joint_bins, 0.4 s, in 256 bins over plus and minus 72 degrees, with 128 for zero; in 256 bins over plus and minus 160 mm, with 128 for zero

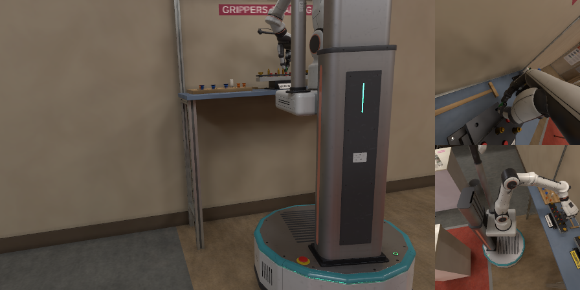R joints -13 9 110 -62 59 73, 633 11 969, 3 -3 -100, 66 -75 4, 0, tips 28 53 177, 32 83 177, 8 57 91, -14 54 84, -30 53 77. Torso joints 455. Base. Camera -1214 513 934, 98 -4 -21, -5 -100 -5

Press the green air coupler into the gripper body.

128 128 128 129 127 128 0 128 128 128 128 128 128 128 128 128 128 128 128 128 128 128 128 128 128 128
